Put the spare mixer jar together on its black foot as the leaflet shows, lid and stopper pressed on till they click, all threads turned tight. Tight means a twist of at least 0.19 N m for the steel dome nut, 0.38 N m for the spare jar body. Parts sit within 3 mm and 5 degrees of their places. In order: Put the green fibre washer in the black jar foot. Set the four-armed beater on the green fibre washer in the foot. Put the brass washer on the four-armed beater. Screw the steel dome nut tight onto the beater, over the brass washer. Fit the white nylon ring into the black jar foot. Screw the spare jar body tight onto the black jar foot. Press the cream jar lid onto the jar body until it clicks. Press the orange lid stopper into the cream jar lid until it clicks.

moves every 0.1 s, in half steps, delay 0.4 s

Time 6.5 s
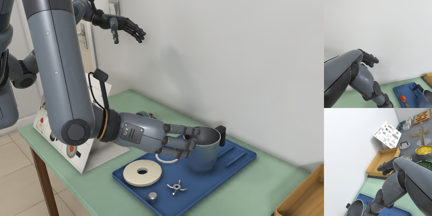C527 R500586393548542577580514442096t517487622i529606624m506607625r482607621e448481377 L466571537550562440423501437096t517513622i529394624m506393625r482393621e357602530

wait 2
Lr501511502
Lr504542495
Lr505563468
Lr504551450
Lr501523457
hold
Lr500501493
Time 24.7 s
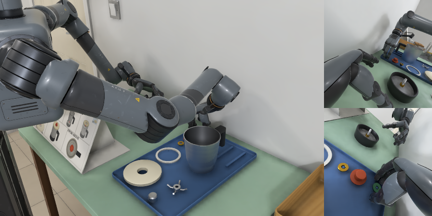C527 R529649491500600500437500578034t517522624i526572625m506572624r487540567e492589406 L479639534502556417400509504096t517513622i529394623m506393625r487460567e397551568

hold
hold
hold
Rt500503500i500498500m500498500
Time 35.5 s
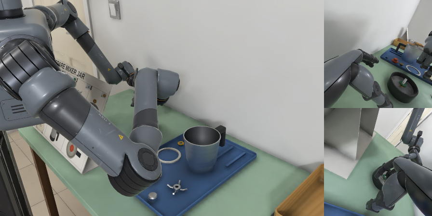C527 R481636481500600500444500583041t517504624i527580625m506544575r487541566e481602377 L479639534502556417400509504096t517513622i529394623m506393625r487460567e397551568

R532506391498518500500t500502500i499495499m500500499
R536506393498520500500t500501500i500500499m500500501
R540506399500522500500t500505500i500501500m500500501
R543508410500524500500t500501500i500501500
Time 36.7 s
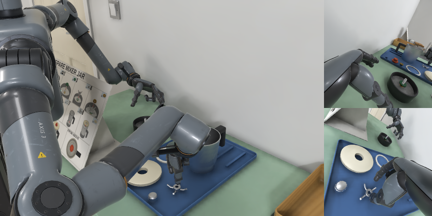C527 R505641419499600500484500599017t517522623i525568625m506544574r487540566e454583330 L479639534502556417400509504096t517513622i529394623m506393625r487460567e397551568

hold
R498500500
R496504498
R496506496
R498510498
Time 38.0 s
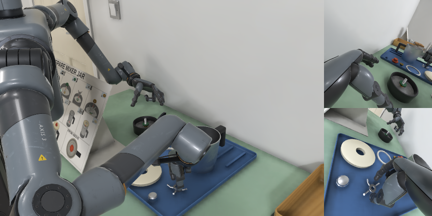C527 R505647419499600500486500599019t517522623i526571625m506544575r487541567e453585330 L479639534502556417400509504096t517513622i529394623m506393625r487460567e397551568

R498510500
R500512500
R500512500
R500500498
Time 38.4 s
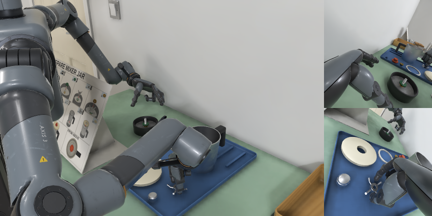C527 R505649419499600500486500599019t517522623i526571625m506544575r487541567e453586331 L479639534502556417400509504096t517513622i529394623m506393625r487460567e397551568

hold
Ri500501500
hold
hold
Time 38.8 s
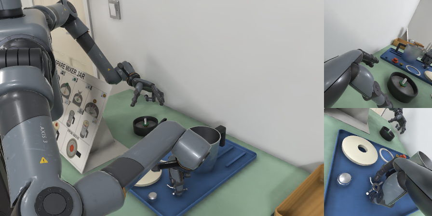C527 R505651419499600500486500599018t517522623i526570625m506544575r487541567e453587331 L479639534502556417400509504096t517513622i529394623m506393625r487460567e397551568

R500500500
Rt500502500i500497500
Rt500508500i499492500
Rt500511500i499489500
Rt500502500i500498499
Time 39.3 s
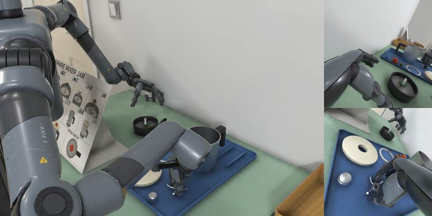C527 R505651419499600500486500599019t517522623i526571625m506544575r487541567e453587331 L479639534502556417400509504096t517513622i529394623m506393625r487460567e397551568

Rt500505499i499494498m500500498r500500498
Rt501508498i499491497m500500497r500500497
R500496500t501507498i500493498m500500497r500500497
R500480500t501503499i500498499m500500497r500500497
R500462500t501502500i500499500m500500497r500500497
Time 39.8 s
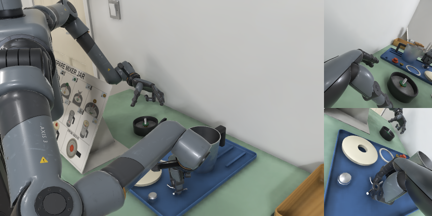C527 R505650419499600500486500599008t517529623i525563625m506544575r487541567e453586331 L479639534502556417400509504096t517513622i529394623m506393625r487460567e397551568

R498448504500498500500m500500497r500500497
R497438512500494500500m500500497r500501498
R493432528500490500500t500503499i500497499
R486432547500484500500t500503499i500497499r500501499
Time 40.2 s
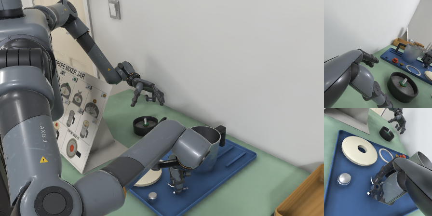C527 R505649419500600500486500599006t517530623i525561624m506544572r487541563e453586331 L479639534502556417400509504096t517513622i529394623m506393625r487460567e397551568

R477444572500480500500t500503499i500497499m500500499
R480464568500484500500t500498501i500502501m500500507r500499507
R491484535t500500501i500502501m500500507r500498506
Rt500504499i500497499m500500503r500499502
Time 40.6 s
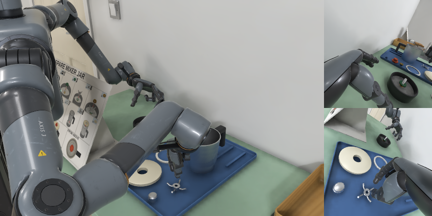C527 R504636422500600500482500598003t517532623i525560624m506544568r487541560e456582330 L479639534502556417400509504096t517513622i529394623m506393625r487460567e397551568

Rt500501501i500499501m500500502r500500502
R500500498500500500500t500499500i500501500r500500501
R501500490t500496501i501505501
R502500480500502500500t500493500i501508500
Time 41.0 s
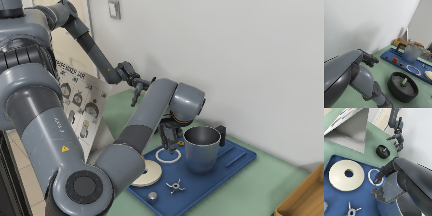C527 R500627434500600500471500596002t517533623i525559624m506543571r487541564e465584336 L479639534502556417400509504096t517513622i529394623m506393625r487460567e397551568

R501510464500506500500t500490501i501510501
R503522450500510500500t500491500
R507534444500514500500
R511542449500518500500i500502500
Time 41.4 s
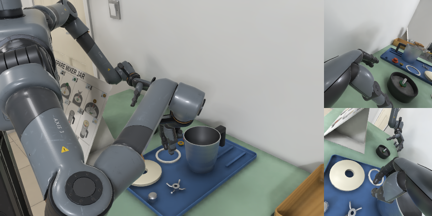C527 R500627433500600500471500596002t517533623i525560624m506544575r487540566e464584335 L479639534502556417400509504096t517513622i529394623m506393625r487460567e397551568

R511544467500520500500
R511542487500522500500
R508540501500516500500
R504534504500510500500
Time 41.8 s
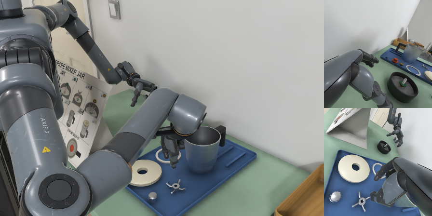C527 R501632423500600500478500598017t517523623i526570625m506544575r487540566e457580329 L479639534502556417400509504096t517513622i529394623m506393625r487460567e397551568

R502520504
hold
hold
hold
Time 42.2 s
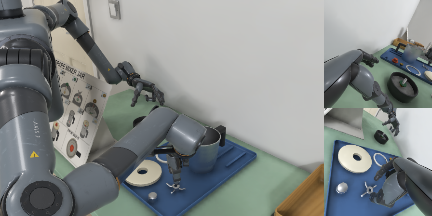C527 R504641419500600500493500600018t517522623i526571625m506544575r487540566e451582328 L479639534502556417400509504096t517513622i529394623m506393625r487460567e397551568

R500502500500492498500
R502506500500484500500
R502508500500486500500
R500510500
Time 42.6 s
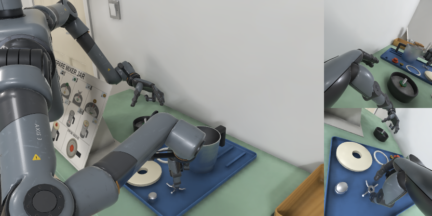C527 R504644419500600500495500600018t517522623i526571625m506544575r487540566e451583329 L479639534502556417400509504096t517513622i529394623m506393625r487460567e397551568

R500510500
R500510500
R500510500
R500512500
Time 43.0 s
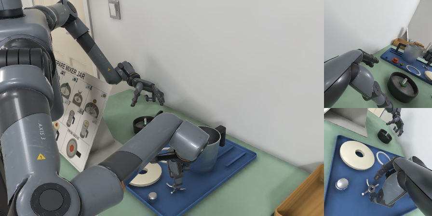C527 R504645419500600500486500599018t517522623i526571625m506544575r487540566e453584330 L479639534502556417400509504096t517513622i529394623m506393625r487460567e397551568

R500512500
R500510500
R498510500
R498512500
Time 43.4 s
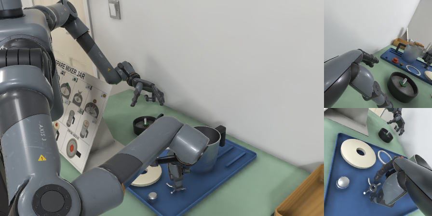C527 R504647419500600500486500599018t517522623i526571625m506544575r487540566e453585330 L479639534502556417400509504096t517513622i529394623m506393625r487460567e397551568

R500512500
R500510500
R500500498
hold
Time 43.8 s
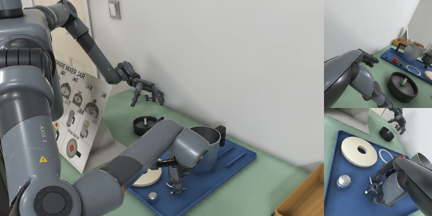C527 R504650419500600500486500599018t517522623i526571625m506544575r487540566e453586331 L479639534502556417400509504096t517513622i529394623m506393625r487460567e397551568

R502500500
hold
hold
hold
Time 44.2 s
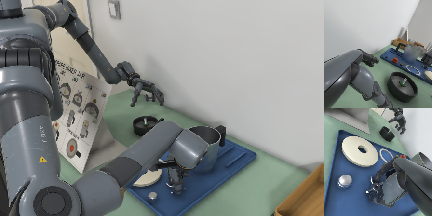C527 R504650419500600500486500599018t517522623i526570625m506544575r487540566e453586331 L479639534502556417400509504096t517513622i529394623m506393625r487460567e397551568

Rt500504500i500496500
Rt500510500i499491500
Rt500502500i500498500
Rt500506499i499494498m500500498r500500499
Rt500509498i499491497m500500497r500500497
Rt501510498i499490498m500500497
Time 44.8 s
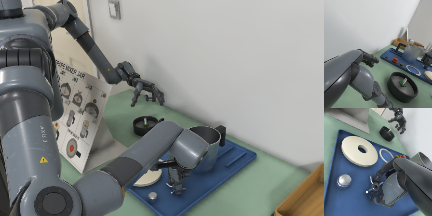C527 R504650420500600500486500599017t517523623i526570625m506544575r487540566e453586331 L479639534502556417400509504096t517513622i529394623m506393625r487460567e397551568

Rt501506499i500495499m500500497r500500497
Rt501503500i500498500m500500497r500500497
R500494500t501502500i500499500m500500497
R500478500m500500497r500501498
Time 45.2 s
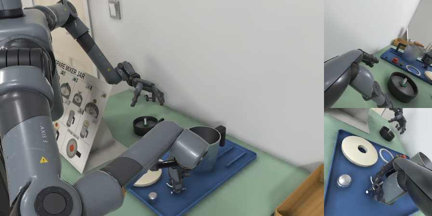C527 R504651420500600500486500599008t517529623i525564624m506544574r487540566e453586331 L479639534502556417400509504096t517513622i529394623m506393625r487460567e397551568

R498462502t501504499i500497499
R496450504i500497499
R491446513500496500500t500503499i500497499
R481450528500488500500t499497501i500503501m500500505r500499504
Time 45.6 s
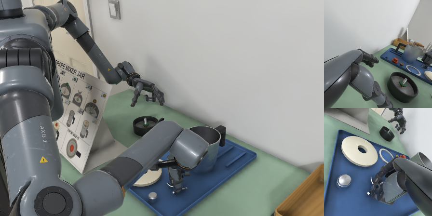C527 R504650420500600500486500599006t517531623i525562624m506544569r487540561e453586331 L479639534502556417400509504096t517513622i529394623m506393625r487460567e397551568

R481470526500488502500m500500508r500499507
R493490511t500501500i500499500m500500505r500500505
Rt500501501i500500501m500500503r500500503
Rt500502500i500499500
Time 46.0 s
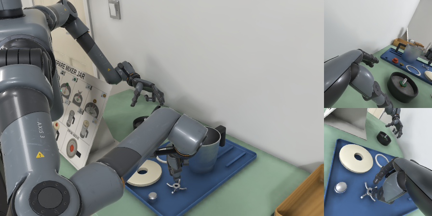C527 R503640421501600500485500599000t517534622i525559623m506544567r487541560e454582329 L479639534502556417400509504096t517513622i529394623m506393625r487460567e397551568

Rt500504499i500497499m500501500r500500499
R501504494t500502499i500499499m500500499r500500499
R505510486500502500500t500495500i500505500m500501500
R510514479500504500500t500487501i501511501m500500501r500500501
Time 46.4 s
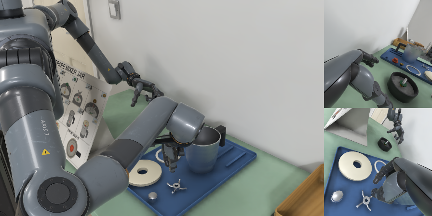C527 R501636424500600500480500598002t517533623i525560624m506543574r487540566e456582330 L479639534502556417400509504096t517513622i529394623m506393625r487460567e397551568

R512518477500506500500t500487501i501511501
R512516483500506500500
R511514493500506500500
R508516499500506500500t500499500
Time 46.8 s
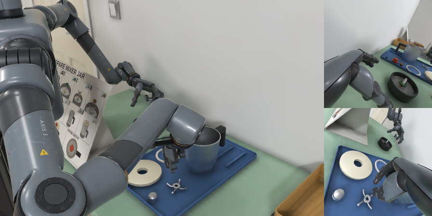C527 R501637423500600500480500598000t517536623i525559624m506544574r487540566e455582330 L479639534502556417400509504096t517513622i529394623m506393625r487460567e397551568

R504522500
R500518500
hold
R500500500
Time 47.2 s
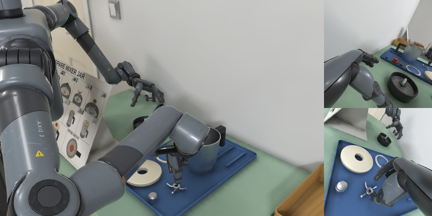C527 R504641419500600500485500599019t517522624i526571625m506544575r487540567e454582329 L479639534502556417400509504096t517513622i529394623m506393625r487460567e397551568

hold
hold
hold
hold
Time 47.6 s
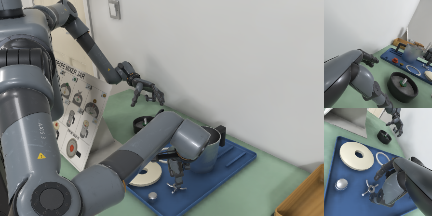C527 R505644419500600500486500599019t517522624i526571625m506544575r487540567e453583330 L479639534502556417400509504096t517513622i529394623m506393625r487460567e397551568

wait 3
R500502500
R500504502
R502506502
R502510500
R500512500
R498510500
R500510500
R500512500
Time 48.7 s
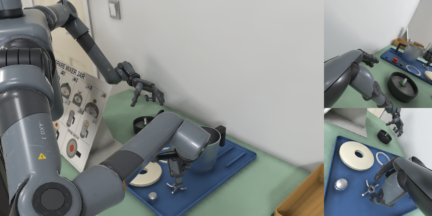C527 R505645420500600500486500599019t517522624i526571625m506544575r487540567e454584330 L479639534502556417400509504096t517513622i529394623m506393625r487460567e397551568

R500510500
R500510500
R500512500
R500512500
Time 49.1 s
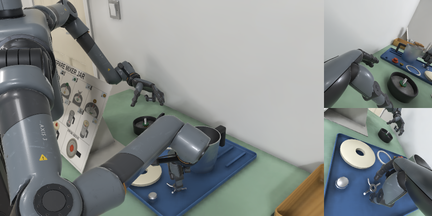C527 R505647420500600500486500599019t517522624i526571625m506544575r487540567e453585330 L479639534502556417400509504096t517513622i529394623m506393625r487460567e397551568

R500510500
R500510500
R500500500
hold
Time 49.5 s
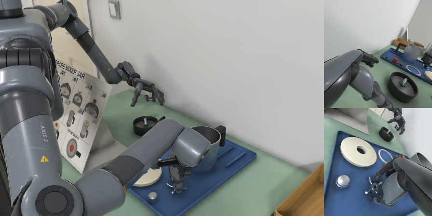C527 R505650420500600500486499599019t517522624i526571625m506544575r487540567e453586331 L479639534502556417400509504096t517513622i529394623m506393625r487460567e397551568

hold
hold
hold
hold
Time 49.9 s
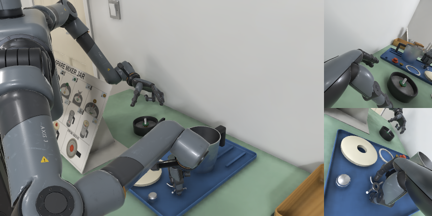C527 R505650420500600500486500599019t517522624i526571625m506544575r487540567e453586331 L479639534502556417400509504096t517513622i529394623m506393625r487460567e397551568

Rt500504500i500497500
Rt500510500i499491500
Rt500506500i499493500
Rt501505499i500496499m500500499r500500499
Rt501509498i500492498m500500497r500500497
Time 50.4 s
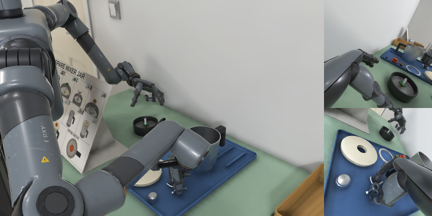C527 R505651420500600500486500599019t517522624i526571625m506544575r487540567e453586331 L479639534502556417400509504096t517513622i529394623m506393625r487460567e397551568

Rt501511497i499491497
R500494500t500508498i499493498m500500497r500500497
R498478500t501507498i500494498m500500497r500500497
R498460500i499493498m500500497r500500497
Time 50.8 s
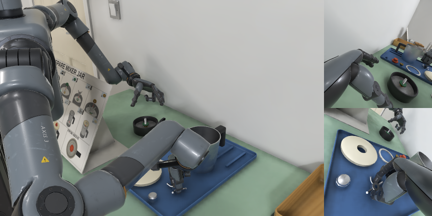C527 R505651420500600500486500599008t517529623i525564624m506544574r487540566e453586331 L479639534502556417400509504096t517513622i529394623m506393625r487460567e397551568

R496448504m500500497r500500497
R491442511t502507499m500500497r500500497
R482446522500496500500m500500497
R472456540500490500500t502508498i499492498m500500497r500501498
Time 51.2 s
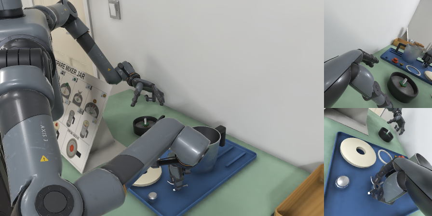C527 R505647420500600500486500599005t516532623i525562624m506544570r487540562e453585331 L479639534502556417400509504096t517513622i529394623m506393625r487460567e397551568

R462470561500484500500t502509498m500500497r500501498
R454484580500476500500i499491497m500501498
R455494596500470500500
R456500606500468500500t502509498i499490497m500501499r500501499
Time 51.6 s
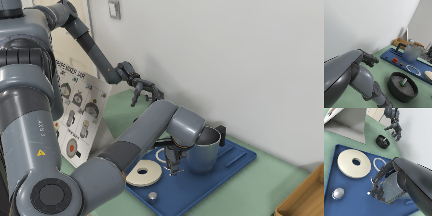C527 R502636423500600500484500599005t516532623i525562624m506544566r487540559e455581329 L479639534502556417400509504096t517513622i529394623m506393625r487460567e397551568

R458502611500470500500
R461504613500472500500
R467504613500476500500
R471502614502478500500
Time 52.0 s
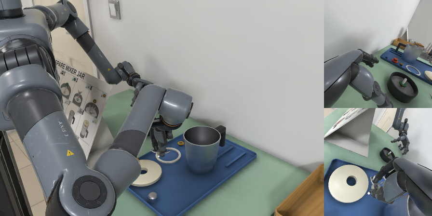C527 R492633442500600500465500594005t516532623i525561624m506545564r487541557e464587337 L479639534502556417400509504096t517513622i529394623m506393625r487460567e397551568

R475500616502480500500
R477500614502484500500
R482500611502492500500
R489500601502498500500
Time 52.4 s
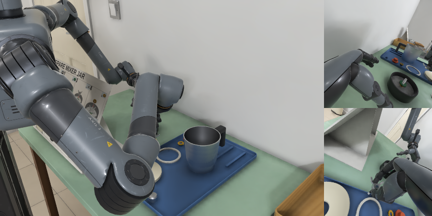C527 R484634467500600499447501585005t516532623i525561625m506545563r486542556e478597360 L479639534502556417400509504096t517513622i529394623m506393625r487460567e397551568

R492502588
R495506570
R500510548
R501512528
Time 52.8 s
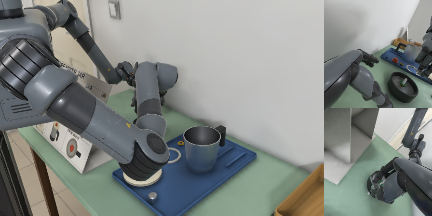C527 R479634492500600499438501579005t516532623i525561625m506545563r486542556e486599385 L479639534502556417400509504096t517513622i529394623m506393625r487460567e397551568

R501508512
hold
hold
hold
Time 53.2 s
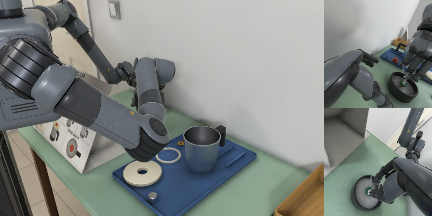C527 R478636506500600499438501579005t516532623i525561625m506545563r486542556e486598400 L479639534502556417400509504096t517513622i529394623m506393625r487460567e397551568

hold
hold
hold
hold
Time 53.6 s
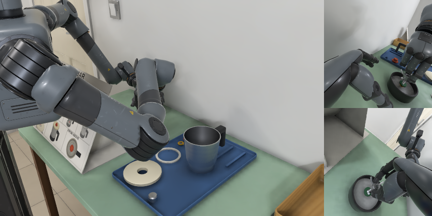C527 R478636506500600500439500579005t516532623i525561625m506545563r486542556e486598402 L479639534502556417400509504096t517513622i529394623m506393625r487460567e397551568

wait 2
R500500496
R501500494
R499502492
hold
R500504496
R500504498
R500504500
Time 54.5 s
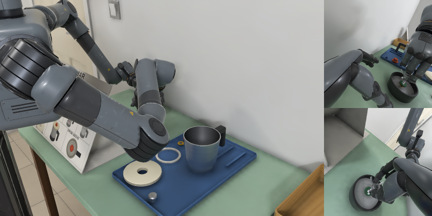C527 R478636506500600500439500579005t516532623i525561625m506545563r486542556e486598401 L479639534502556417400509504096t517513622i529394623m506393625r487460567e397551568

R500504500
hold
R500504500
hold
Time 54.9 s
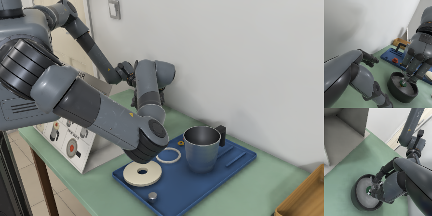C527 R478637505500600500439500579005t516532623i525561625m506545563r486542556e486599400 L479639534502556417400509504096t517513622i529394623m506393625r487460567e397551568

R500504498
R500504498
R500504500
R500506500
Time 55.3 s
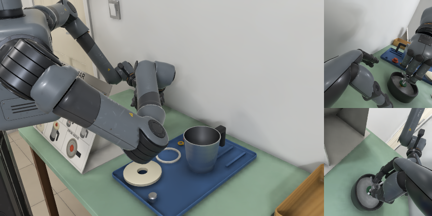C527 R478638505500600500439500579005t516532623i525561625m506545563r486542556e485599400 L479639534502556417400509504096t517513622i529394623m506393625r487460567e397551568

R500510500
R500510500
R500510500
R500510500
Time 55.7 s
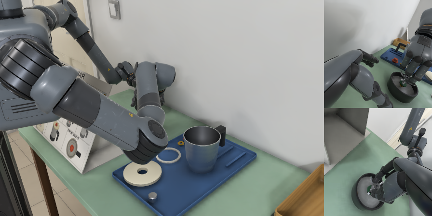C527 R478639505500600500439500579005t516532623i525561625m506545563r486542556e485599400 L479639534502556417400509504096t517513622i529394623m506393625r487460567e397551568

R500510500500500498500
R500510500
R498510500t503510497i499491497
R498510498
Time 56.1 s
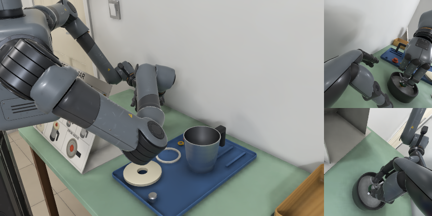C527 R478641505500600500439500579005t516532623i525561625m506545563r486542556e485600400 L479639534502556417400509504096t517513622i529394623m506393625r487460567e397551568

R500500500
hold
R500500500
hold
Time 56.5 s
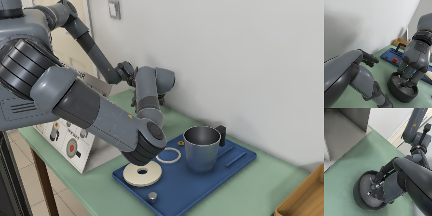C527 R478644505501600500439500579005t516532623i525561624m506545563r486542556e484600400 L479639534502556417400509504096t517513622i529394623m506393625r487460567e397551568

hold
hold
hold
Rt502508498i500493498
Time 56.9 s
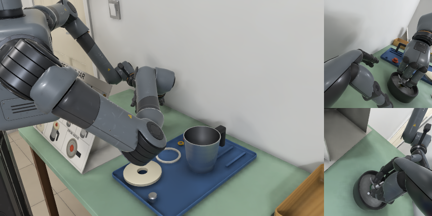C527 R478643505500600500439500579005t517532623i525561624m506545563r486542556e484600400 L479639534502556417400509504096t517513622i529394623m506393625r487460567e397551568

Rt501503499i500498499
R500500498t500499500i500501500
Rt500499500i500501500
Rt500498500i500501500
Rt500498500i500502500
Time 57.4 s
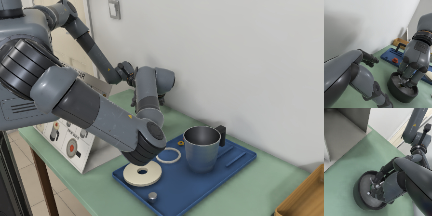C527 R478643505500600500439500579005t517532623i525561625m506545563r486542556e484600400 L479639534502556417400509504096t517513622i529394623m506393625r487460567e397551568

Rt500496500i500503500
Rt500497500i500503500
Rm500499504r500499504
Rm500498507r500498506
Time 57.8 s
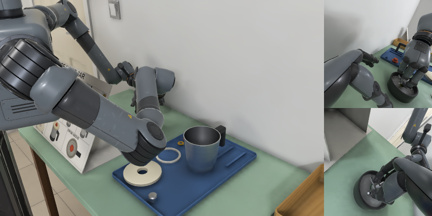C527 R478643505500600500439500579008t516530623i525563625m506545563r486542556e484600400 L479639534502556417400509504096t517513622i529394623m506393625r487460567e397551568

R500496500m500498507r500498508
R500482500t501499500m500500506
R500466500i500501500m500501505r500500504
R500456500
